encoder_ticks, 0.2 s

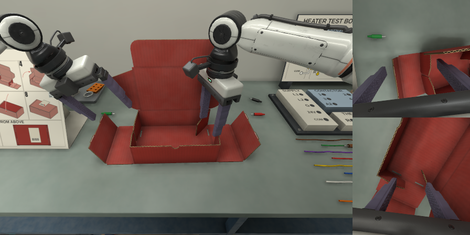R joints 98 23 -91 81 97 -93 -53, 516 -103 85, 1 0 -100, 93 36 1, 71. L joints 103 53 -97 93 106 -70 43, 547 208 111, 23 -35 -91, 2 -93 36, 124. Torso joints 358. Base. Head 0 42. Camera 152 0 434, 74 0 -67, 0 -100 0
3163,2314,1015,2973,3147,986,1447,71,3223,2648,943,3109,3250,1257,2537,124,358,0,0,2048,2049,2527

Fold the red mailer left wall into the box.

3154,2310,1011,2966,3147,992,1438,71,3208,2616,919,3121,3220,1299,2576,124,359,0,0,2048,2049,2526
